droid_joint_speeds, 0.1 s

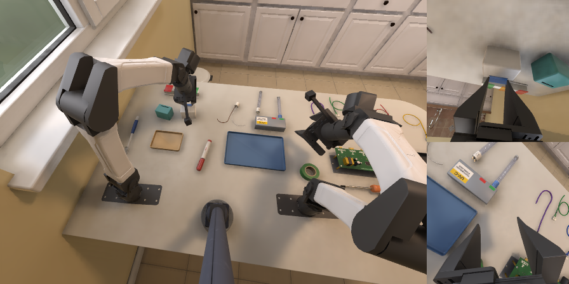R joints -16 -33 143 42 78 119, 324 -299 103, 49 7 -87, 66 -68 32, 75. L joints 25 12 107 31 106 25, 435 153 61, 54 4 -84, -7 100 1, 34. Camera -92 5 630, 52 4 -85, 7 -100 0

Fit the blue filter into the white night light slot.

[0.00, 0.00, 0.00, 0.00, 0.00, 0.00, 0.00, 0.00, 0.00, 0.00, 0.01, 0.00, 0.00, 0.25]
